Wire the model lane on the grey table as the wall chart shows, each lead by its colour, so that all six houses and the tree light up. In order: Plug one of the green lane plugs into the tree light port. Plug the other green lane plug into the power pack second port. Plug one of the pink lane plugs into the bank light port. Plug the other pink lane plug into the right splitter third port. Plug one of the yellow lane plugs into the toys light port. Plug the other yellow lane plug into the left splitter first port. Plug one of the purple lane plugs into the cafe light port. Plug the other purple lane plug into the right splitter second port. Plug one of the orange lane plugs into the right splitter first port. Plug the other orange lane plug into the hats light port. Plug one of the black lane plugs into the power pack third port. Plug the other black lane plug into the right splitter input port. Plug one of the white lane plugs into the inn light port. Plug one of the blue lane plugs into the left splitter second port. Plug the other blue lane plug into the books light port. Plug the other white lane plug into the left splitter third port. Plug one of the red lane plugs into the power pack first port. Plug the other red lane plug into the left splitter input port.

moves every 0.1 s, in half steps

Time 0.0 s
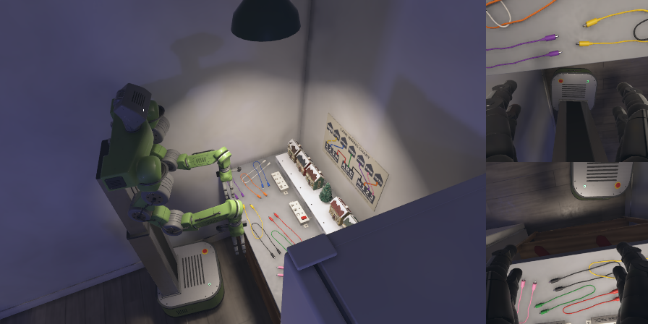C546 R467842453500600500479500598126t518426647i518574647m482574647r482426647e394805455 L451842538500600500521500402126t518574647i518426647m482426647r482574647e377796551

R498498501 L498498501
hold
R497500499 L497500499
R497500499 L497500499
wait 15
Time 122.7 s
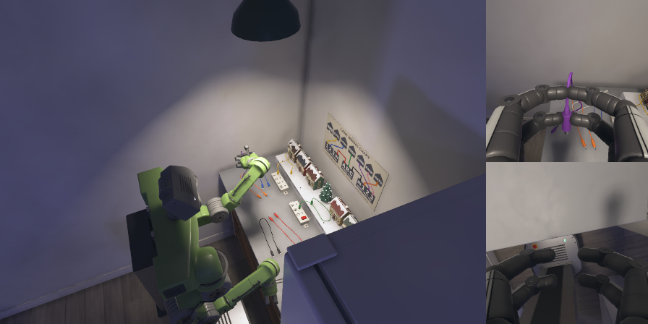C546 R502871396500600500518500402025t518479631i518520630m482521630r482479630e435831363 L477788544467550580592501538000t518506632i518494631m482489630r482511630e445808474

L501386490524502509500m500528478
L502396492520502507500t501479482
L500420496515500505500
L498446497509500504500
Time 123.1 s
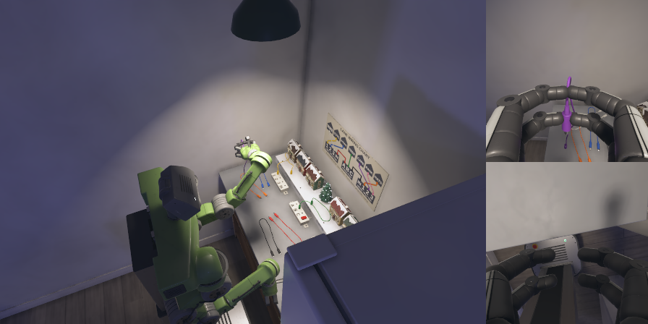C546 R502871396500600500518500402025t518479631i518520630m482521630r482479630e435831363 L478766542465537586593500538000t518506632i518494631m482489630r482511630e452802474

L498474497t500479481
L496490498503500501500
L497498499503500501500
hold
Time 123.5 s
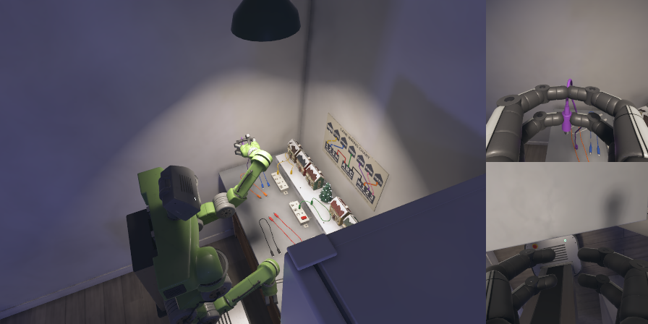C546 R502871396500600500518500402025t518479631i518520630m482521630r482479630e435831363 L478763542465534587593500538000t518506632i518494631m482489630r482511630e453801474

hold
hold
hold
hold
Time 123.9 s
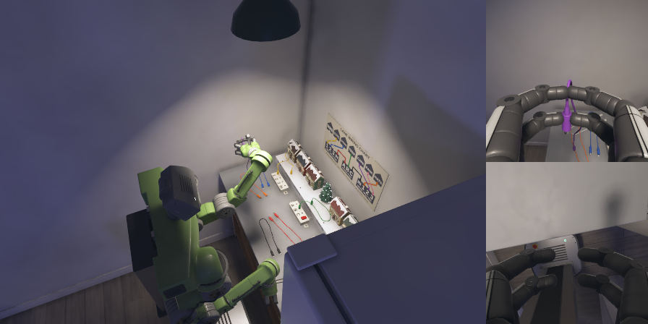C546 R502871396500600500518500402025t518479631i518520630m482521630r482479630e435831363 L478763542465534587593500537000t518506632i518494631m482489630r482511630e453801474

hold
hold
hold
hold
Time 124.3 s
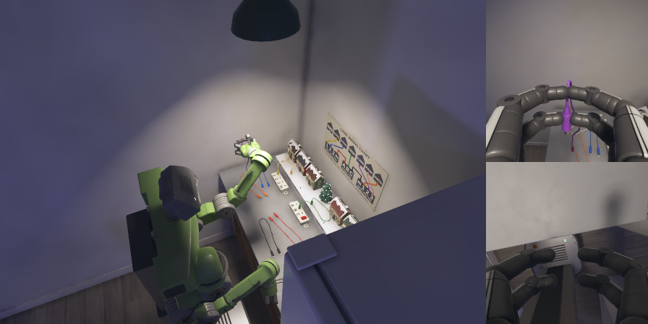C546 R502871396500600500518500402025t518479631i518520630m482521630r482479630e435831363 L478763542465534587593500537000t518506632i518494631m482489630r482511630e453801474

hold
hold
hold
hold
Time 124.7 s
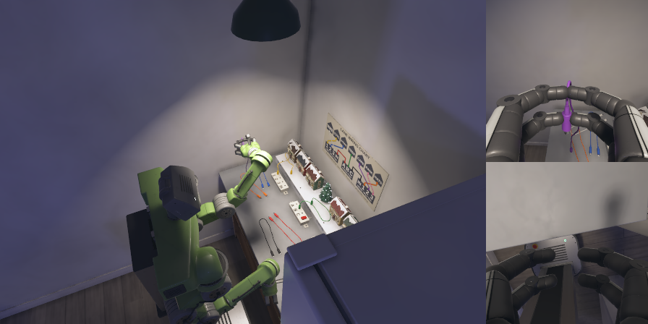C546 R502871396500600500518500402025t518479631i518520630m482521630r482479630e435831363 L478763542465534587593500537000t518506632i518494631m482489630r482511630e453801474

hold
hold
hold
hold
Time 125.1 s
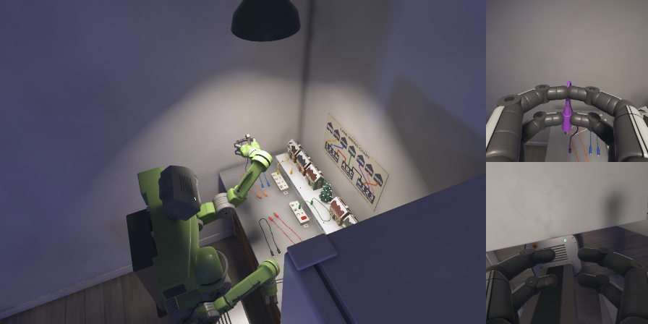C546 R502871396500600500518500402025t518479631i518520630m482521630r482479630e435831363 L478763542465534587593500537000t518506632i518494631m482489630r482511630e453801474

hold
hold
hold
hold
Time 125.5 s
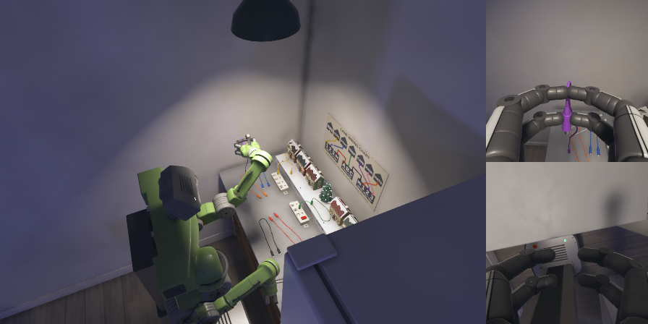C546 R502871396500600500518500402025t518479631i518520630m482521630r482479630e435831363 L478763542465534587593500537000t518506632i518494631m482489630r482511630e453801474

hold
hold
hold
hold
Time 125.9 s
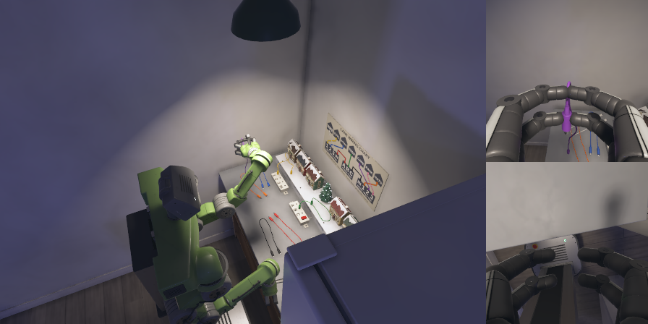C546 R502871396500600500518500402025t518479631i518520630m482521630r482479630e435831363 L478763542465534587593500537000t518506632i518494631m482489630r482511630e453801474

hold
hold
hold
hold
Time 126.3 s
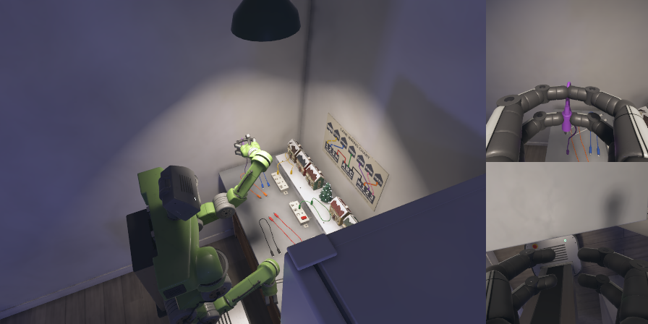C546 R502871396500600500518500402025t518479631i518520630m482521630r482479630e435831363 L478763542465534587593500537000t518506632i518494631m482489630r482511630e453801474

hold
hold
hold
Li500529475
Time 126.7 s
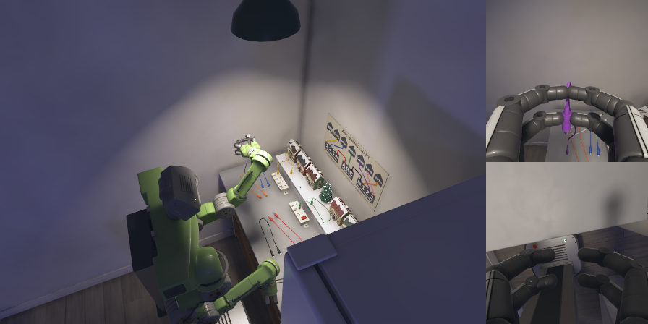C546 R502871396500600500518500402025t518479631i518520630m482521630r482479630e435831363 L478763542465534587593500537000t518506632i518494631m482489630r482511630e453801474

hold
hold
L500498493
L507498484e512502497
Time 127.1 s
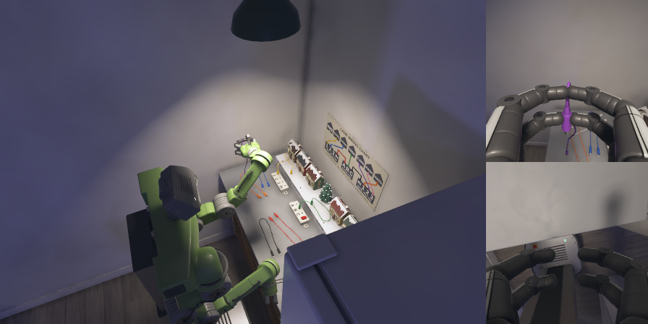C546 R502871396500600500518500402025t518479631i518520630m482521630r482479630e435831363 L478763542465534587593500537000t518506632i518494631m482489630r482511630e453801473

L516498472e521504492
Re500500500 L523498461e527506487
L530498452500506500500
L531500447497512499500
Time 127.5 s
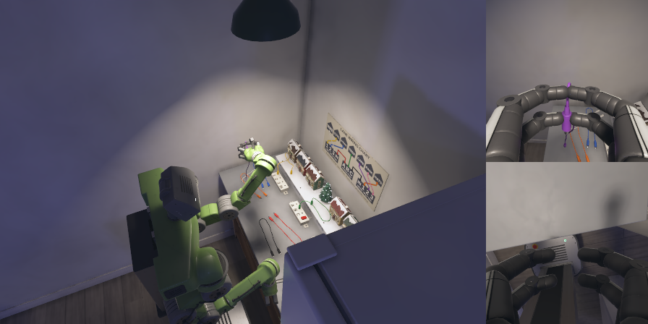C546 R502871396500600500518500402025t518479631i518520630m482521630r482479630e435831363 L484763534466534588593500536000t518506632i518494631m482489630r482511630e457802470

L531500438497522499500
L533500430497534499500
L540498418497540499500
L549500406496544500500
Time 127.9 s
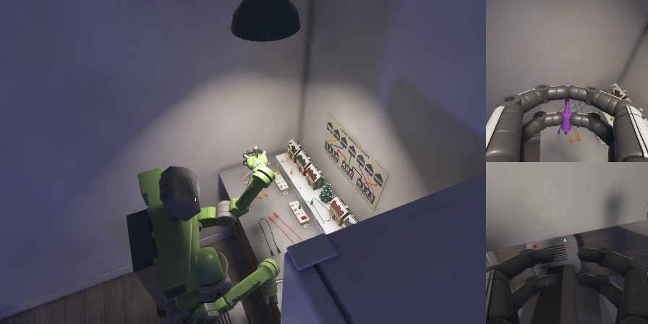C546 R502871396500600500518500402025t518479631i518520630m482521630r482479630e435831363 L492763519487536592599500514000t518506632i518495631m482489630r482511630e455803462

L557502399496546500500
L559502396495548499500
L560500393496548500500
L559500391496548500500
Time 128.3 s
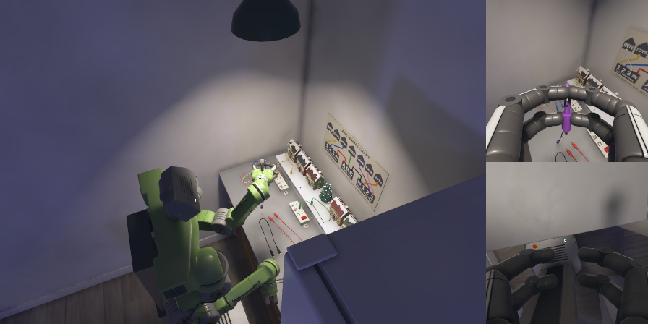C546 R502871395500600500518500402025t518479631i518520630m482521630r482479630e435831363 L506763497519538590598501479000t518506633i518496630m482489630r482511630e453803452

L561502390496548500500
L559504391496548500500r500472478
L559504391498548501500
L559506391498548501500
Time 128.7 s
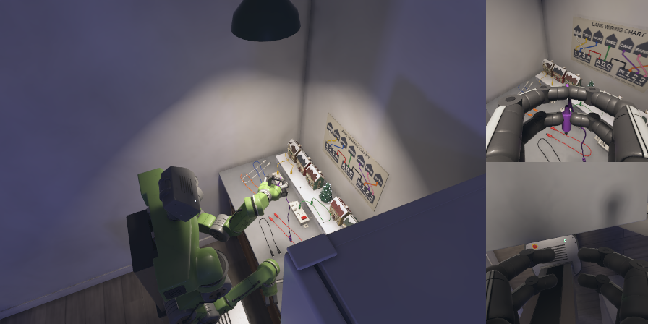C546 R502871395500600500518500402025t518479631i518520630m482521630r482479630e435831363 L519764476545541580587501451000t518506633i518496630m482489630r482511630e452803444

L558508394497550499500
L555508400497550499500
L546512417498550501500
L534520436498548501500
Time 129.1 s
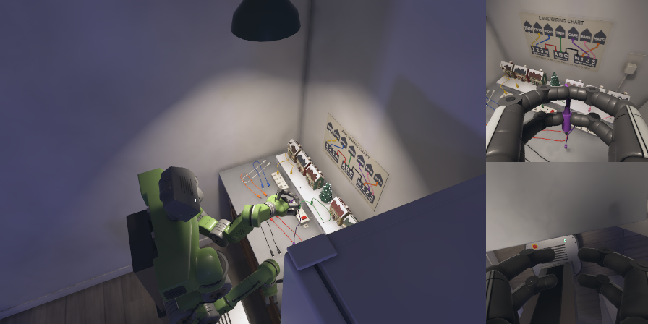C546 R502871395500600500518500402025t518479631i518520630m482521630r482479630e435831363 L533767451571542556562501421000t518506633i518496630m482489630r482511630e453805439

L530536448499546498500
L529554451499542498500
L527584452499528498500
L525608455499514498500
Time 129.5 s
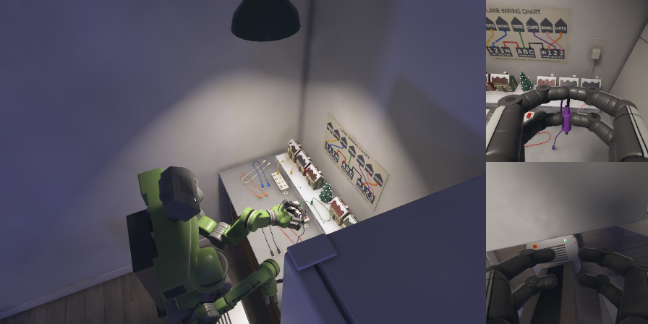C546 R502871395500600500518500402025t518479631i518520630m482521630r482479630e435831363 L539775440583542536539501408000t518506632i518496630m482489630r482511630e450815441

L522620478
L518620508
L522612538
L530602559
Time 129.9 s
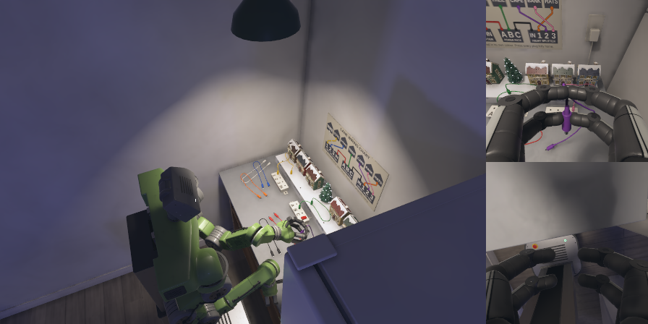C546 R502871395500600500518500402025t518479631i518520630m482521630r482479630e435831363 L546804439585542533536500407000t518506632i518495630m482489630r482511630e443830447

L539588575501500497500
L544578583501500495500
L547566588504500491500
L549558592506500487500
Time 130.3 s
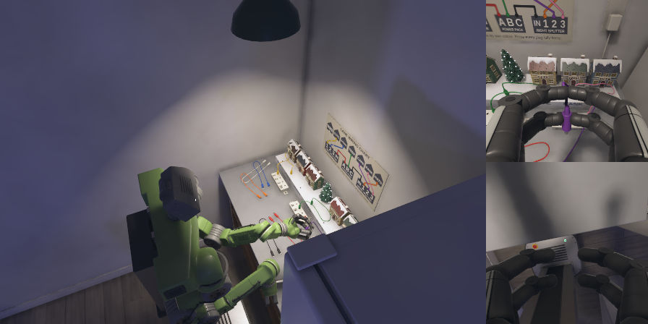C546 R502871396500600500518500402025t518479631i518520630m482521630r482479630e435831363 L555821456586539533536500407000t518506632i518495630m482490630r482511630e439838455

L553552594506500483500
L556548595507500480500
L561548592509500476500
L565548587511500475500
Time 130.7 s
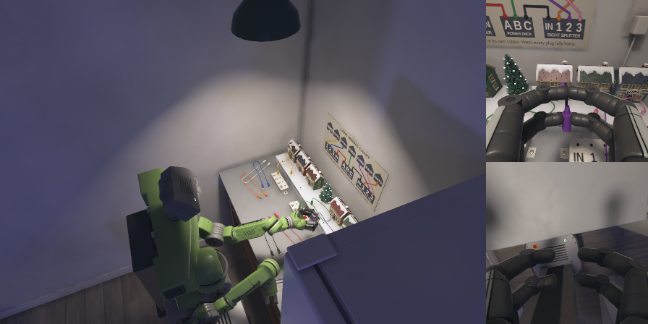C546 R502871396500600500518500402025t518479631i518520630m482521630r482479630e435831363 L568832476590525535536500407000t518505632i518495630m482490630r482511630e439843461

L568550576511500475500
L568554565511500475500
L559558545508502479500
L543560526505502485500
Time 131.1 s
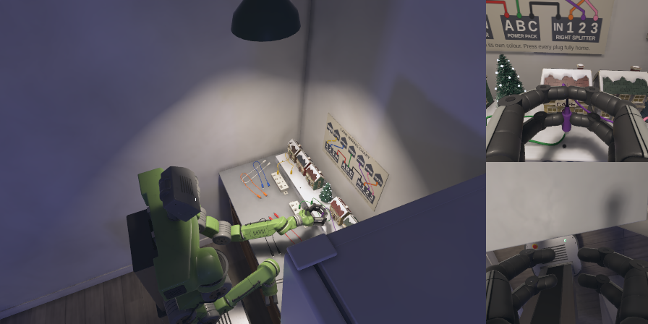C546 R502871396500600500518500402025t518479631i518520630m482521630r482479630e435831363 L582844490593507536536500407000t518505632i518495630m482490630r482511630e447845464

L525550511
L511536503502500496500
L502518499
hold
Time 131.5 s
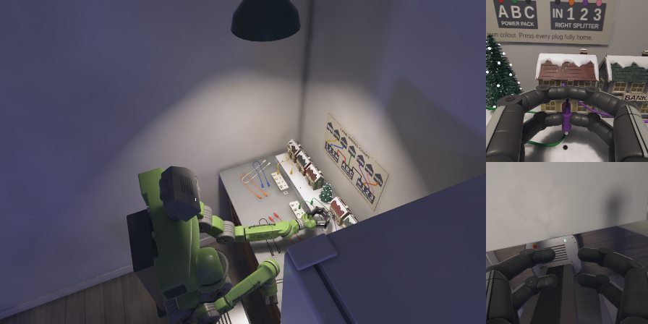C546 R502871396500600500518500402025t518479631i518520630m482521630r482479630e435831363 L586853491593503536536500407000t518505632i518495630m482490630r482511630e450846465

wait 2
L498498501
Lt500479482
L497498502
hold
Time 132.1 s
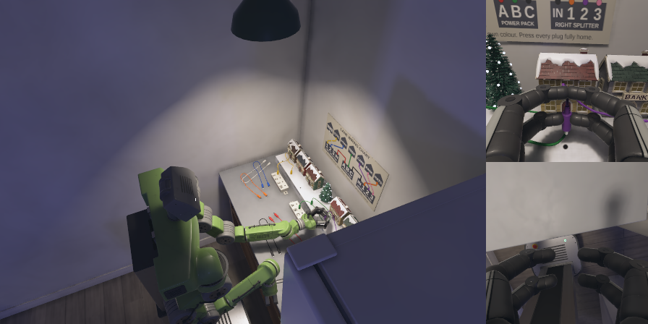C546 R502871396500600500518500402025t518479631i518520630m482521630r482479630e435831363 L586853492593503536536500407000t518505632i518495630m482489630r482511630e450846465

L497498502
hold
L498498501
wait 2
L499502494
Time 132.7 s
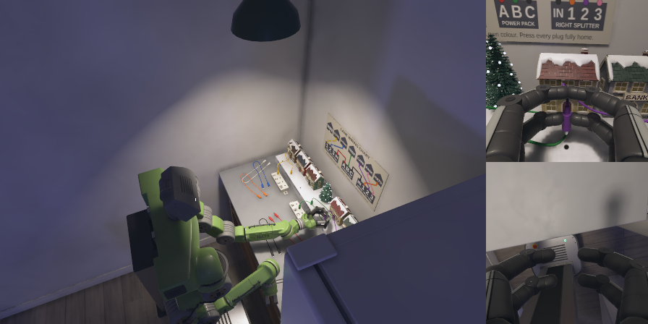C546 R502871396500600500518500402025t518479631i518520630m482521630r482479630e435831363 L586853492593503536536500407000t518505632i518495630m482489630r482511630e450846465

L500506488
L501508486
L499510487503500501500
L499516491
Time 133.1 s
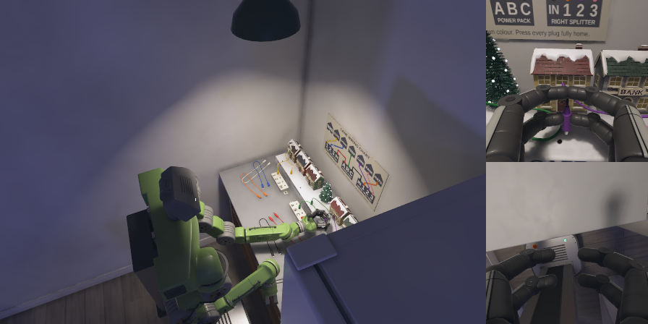C546 R502871395500600500518500402025t518479631i518520630m482521630r482479630e435831363 L586855489593503536536501407000t518505632i518495630m482489630r482511630e450847464

L498520497
L494514506
L492506514
L491502519
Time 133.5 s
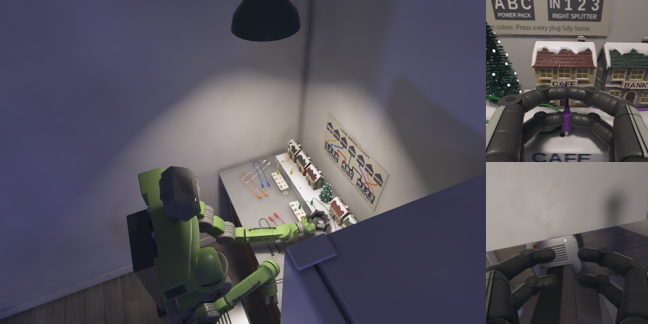C546 R502871396500600500518500402025t518479631i518520630m482521630r482479630e435831363 L586858490593503536536501407000t518505632i518495630m482489630r482511630e450847464

L492498521
L493496516
hold
L498498497
